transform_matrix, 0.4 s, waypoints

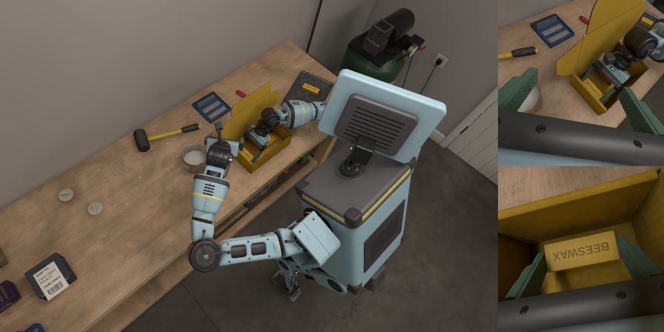R 531 55 912, 0 62 -78, 100 -1 0, 89. L 517 195 1177, 51 -61 -61, -77 -64 0, 110. Base. Camera -28 681 2234, 33 -38 -86, -67 -74 7
right matrix: 0.008 1.000 0.000 0.531 0.783 -0.006 0.622 0.055 0.622 -0.005 -0.783 0.912; gripper: 0.089
left matrix: 0.389 -0.769 0.507 0.517 -0.473 -0.639 -0.606 0.195 0.790 -0.004 -0.613 1.177; gripper: 0.110
base: 0.000 0.000 0.000

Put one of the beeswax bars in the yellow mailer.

right matrix: 0.007 1.000 0.001 0.531 0.783 -0.006 0.622 0.055 0.622 -0.004 -0.783 0.902; gripper: 0.086
left matrix: 0.389 -0.770 0.505 0.517 -0.474 -0.638 -0.607 0.195 0.790 -0.003 -0.613 1.177
